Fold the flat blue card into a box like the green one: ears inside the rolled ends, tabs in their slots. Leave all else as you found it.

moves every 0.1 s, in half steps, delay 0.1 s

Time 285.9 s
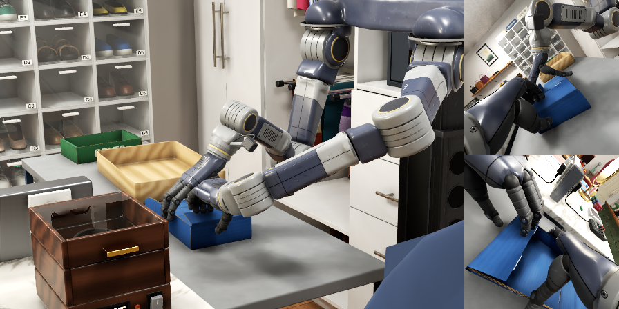C515 R478644663503600501411504455096t513463606i521627608m504629609r487626609l471620589e535631733 L485637639477585547538552424044t515483625i521424625m504424625r487423622l473421609e574577591

Rt499501501 L494506513476500488500t500499500r500502500l500502500
L495510512472500487500t500494499i500503500m500502499
L497516510469500484500t501486498i500507499m500504499r500504500l500504500
L496518507469500484500t500490498i500505499m500503499r500505500l500505500
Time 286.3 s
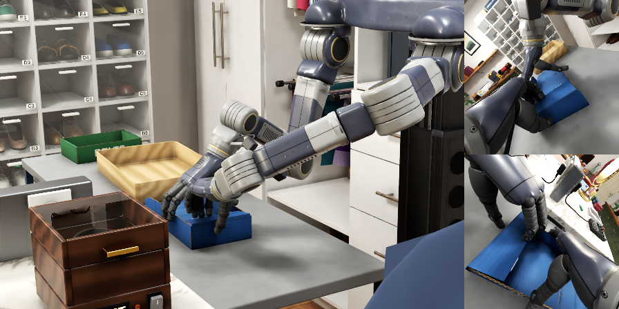C515 R478644663503600501411503455096t513464606i521627608m504629609r487626609l471620589e535631733 L485639641485594529542533415042t515481624i521425625m504424626r487425622l473423609e568567592

L498518506470500486500t500496500i500503500m500503500r500505500l500505500
L498518506475500487500t500497500i500503500r500504500l500504500
L498518506478500489500t500496500m500502500r500503500l500503500
L499518504481500492500t500494499i500503500m500503500r500503500l500503500
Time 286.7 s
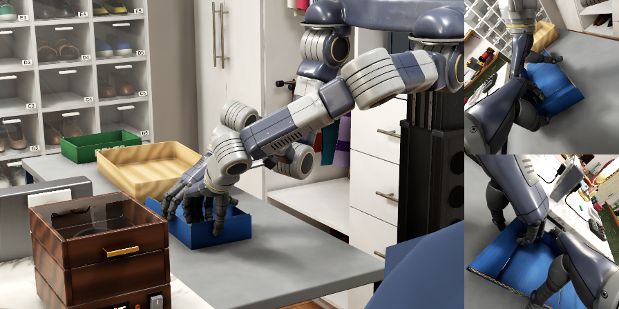C515 R478644663503600501411503455096t513464606i521627608m504629609r487626609l471620589e535631733 L485643641497600508544509411030t515474624i521430625m504428625r487430622l473428609e560557597

L500516503485500493500t500492499i500503500m500504500r500503500l500503500
Ri500498501 L500510503489500494500t501491498i500504499
L500506500494500498500t501490497i500505499m500503499r500502500l500502500
L501504498503500503500t501489497i500505499m500503499r500502500l500503500
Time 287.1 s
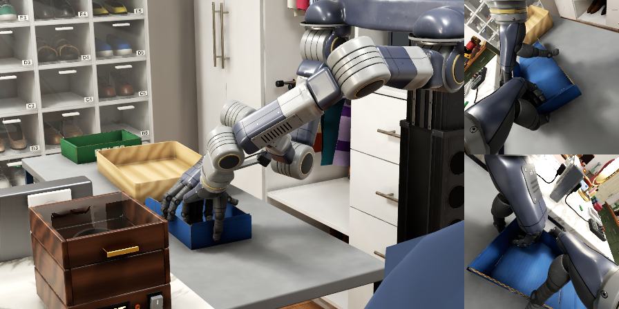C515 R478644663503600501411503455096t513464606i521627608m504629609r487626609l471620589e535631733 L485647640502600496545495411024t515471623i521433625m504432625r487434622l473432609e555553602

Rr501499500 L503500497511500506500t501489497m500503499
Rt499500500 L504500495513500506500t501489498i500505499r500502500l499502500
Ri500499500 L504500495513500506500t501489498i500506499m500503500
Rr500499501 L504498495513500506500t501489497i499508498m500504499r501505498l500501500
